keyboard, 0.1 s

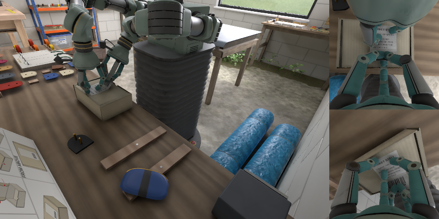R -276 357 614, -2 100 -2, 23 3 97, 30, tips 0 -23 147, 20 12 146, -19 11 146. L -226 343 671, -45 79 -41, -89 -36 28, 0, tips 0 6 146, 6 -3 146, -7 -5 146. Base. Camera 1242, 4 59 81, 100 -6 0

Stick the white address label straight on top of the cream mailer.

L> thumb 0 3 2 index 2 -2 2 middle -2 -1 2
